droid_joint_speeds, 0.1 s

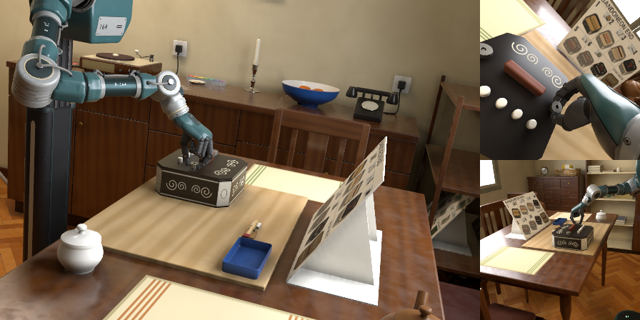R joints 33 44 -60 114 23 -66 48, 489 -90 879, 0 -2 -100, 96 26 0, 17, tips 15 29 124, 24 62 126, 6 60 125, -10 40 61, -21 40 55. Torso joints 787. Base. Camera 1134 -1366 1321, -36 89 -28, 90 41 13

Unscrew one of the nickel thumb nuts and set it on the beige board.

[0.85, 0.32, -0.78, -0.38, 1.69, 1.00, -2.06, 0.98, 0.000, 0.000, 0.000, 0.000, 0.000, 0.000, 0.000, 0.000, 0.000, 0.000, 0.000, -0.009, 0.000, 0.000, 0.000, -0.009, 0.000, 0.000, 0.00]
